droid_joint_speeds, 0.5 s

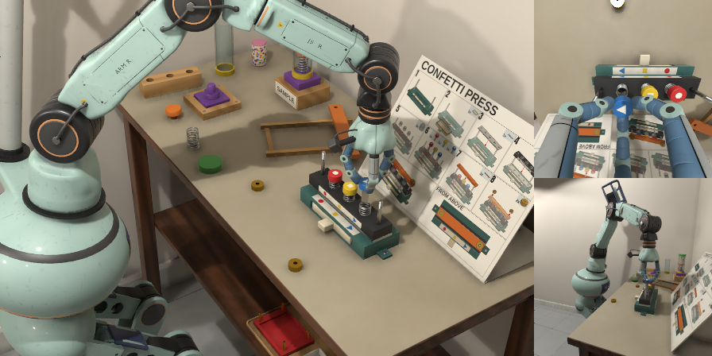R joints 38 30 77 7 65 -101, 441 -345 919, 0 0 -100, 49 87 0, 24, tips 0 -21 146, 18 10 146, -15 8 146. Torso joints 174. Camera -411 -1371 1895, 42 69 -59, 86 -52 0

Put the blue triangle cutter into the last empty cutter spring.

[-0.01, 0.03, -0.01, -0.02, -0.01, 0.03, 0.94, 0.000, 0.000, 0.000, 0.000, 0.000, 0.000, 0.000, 0.000, 0.000, 0.000]
